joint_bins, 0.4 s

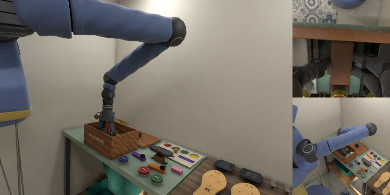R joints 99 27 -126 124 -59 -10 97, 557 -101 60, 0 1 -100, 10 100 1, 35, tips 0 -29 176, 15 29 178, -15 28 178. Torso joints 776. Base. Camera -37 -796 421, 81 58 -11, 58 -81 7

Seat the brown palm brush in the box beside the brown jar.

125 128 127 126 129 125 126 34 128 128 128 128 128 128 128 128 128 128 128 128 128
